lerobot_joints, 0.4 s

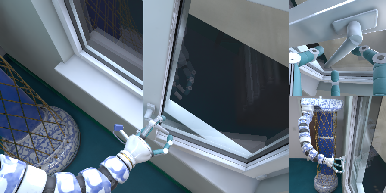R joints -5 32 -11 -10 96 -20 -77, 832 399 1313, 1 97 -25, 72 16 68, 66, tips 0 -41 146, 34 20 147, -40 15 146. Torso joints 878. Camera 965 177 2102, -29 31 -91, 73 69 0
{"j1.pos": -5.3, "j2.pos": 32.0, "j3.pos": -11.4, "j4.pos": -10.1, "j5.pos": 96.2, "j6.pos": -20.0, "j7.pos": -76.9, "grip.pos": 46, "thumb_x.pos": 0.0, "thumb_y.pos": -40.5, "thumb_z.pos": 146.4, "index_x.pos": 34.4, "index_y.pos": 20.0, "index_z.pos": 146.5, "middle_x.pos": -40.0, "middle_y.pos": 15.3, "middle_z.pos": 145.9, "t1.pos": 877.5}

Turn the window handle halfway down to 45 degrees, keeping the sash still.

{"j1.pos": -1.3, "j2.pos": 33.1, "j3.pos": -10.5, "j4.pos": -11.6, "j5.pos": 94.8, "j6.pos": -21.9, "j7.pos": -79.9, "grip.pos": 56, "thumb_x.pos": 0.0, "thumb_y.pos": -47.4, "thumb_z.pos": 146.4, "index_x.pos": 39.9, "index_y.pos": 23.0, "index_z.pos": 146.5, "middle_x.pos": -41.3, "middle_y.pos": 23.6, "middle_z.pos": 146.4, "t1.pos": 877.6}
